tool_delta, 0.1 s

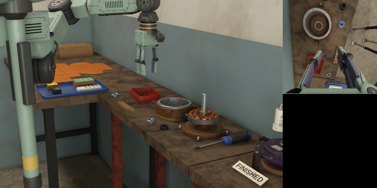R 25 313 1389, 0 100 0, -81 0 -58, 46. Base. Camera 1282, 0 28 96, 100 0 0

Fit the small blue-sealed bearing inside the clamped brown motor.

R546527502500500492500 B500500500
